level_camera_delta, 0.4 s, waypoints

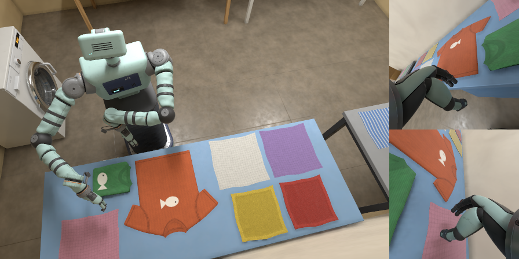R -481 1236 158, -15 94 -30, 90 0 -44, 46, tips 13 11 105, 18 69 105, 4 70 105. L -361 1246 508, 0 100 0, -78 0 63, 42, tips 13 -14 104, 18 -67 105, 4 -69 105. Base. Camera 2147, 0 90 43, 100 0 0

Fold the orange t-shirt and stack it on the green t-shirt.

R522499490496491502496t499501500i500498500m500496500 L492499487500492500501t500502500i500500501m500502500
